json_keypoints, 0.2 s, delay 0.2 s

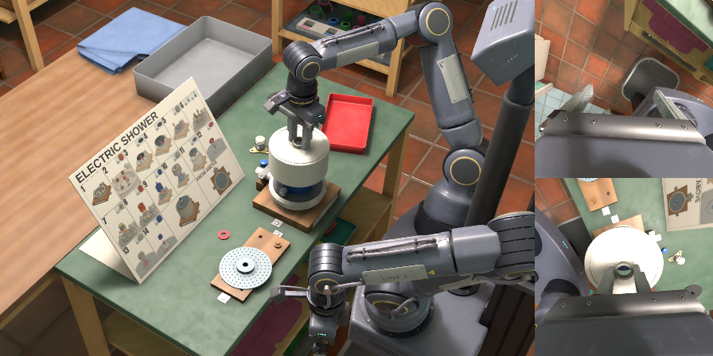R 415 -12 206, 0 0 -100, 97 -23 0, 32. L 130 370 113, 0 0 -100, 42 -91 0, 110. Base. Camera -177 1031 1277, 39 -59 -71, -84 -55 0
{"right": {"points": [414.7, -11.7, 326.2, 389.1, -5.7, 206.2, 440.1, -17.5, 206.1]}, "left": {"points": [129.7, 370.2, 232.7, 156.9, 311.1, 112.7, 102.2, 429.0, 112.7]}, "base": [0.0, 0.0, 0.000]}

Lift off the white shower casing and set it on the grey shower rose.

{"right": {"points": [413.4, 2.2, 426.8, 392.8, 9.0, 306.9, 433.5, -4.3, 306.8]}, "left": {"points": [129.7, 370.3, 232.6, 156.9, 311.2, 112.6, 102.2, 429.1, 112.5]}, "base": [0.1, 0.1, 0.001]}
